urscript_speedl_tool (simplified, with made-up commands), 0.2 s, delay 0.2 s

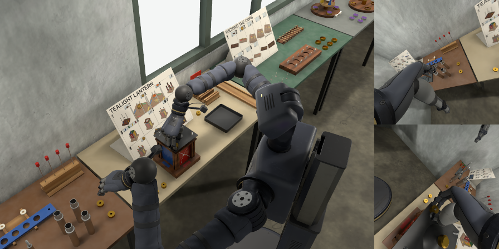R -50 1098 998, 1 100 0, -47 0 -88, 16, tips 15 31 124, 24 63 125, 6 62 125, -10 43 56, -22 42 51. L -205 939 641, 0 100 0, 90 0 -44, 96, tips 15 12 123, 21 -106 124, 4 -106 125, -13 -107 122, -28 -104 102. Base. Camera 1287, 0 70 71, 100 0 0

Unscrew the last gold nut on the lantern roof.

right: speedl(in_tool([0.000, -0.002, 0.000, -0.04, 0.00, -1.00]), a=5)
right: rq_move(251)
right: set_thumb([0.000, 0.000, 0.000])
right: set_index([0.000, 0.000, 0.000])
right: set_middle([0.000, 0.000, 0.000])
right: set_ring([0.000, 0.000, 0.000])
right: set_little([0.000, 0.000, 0.000])
left: speedl(in_tool([0.000, 0.000, 0.000, 0.00, 0.00, 0.00]), a=5)
left: rq_move(0)
left: set_thumb([0.000, 0.000, 0.000])
left: set_index([0.000, 0.000, 0.000])
left: set_middle([0.000, 0.000, 0.000])
left: set_ring([0.000, 0.000, 0.000])
left: set_little([0.000, 0.000, 0.000])
set_base([0.000, 0.000, 0.00])
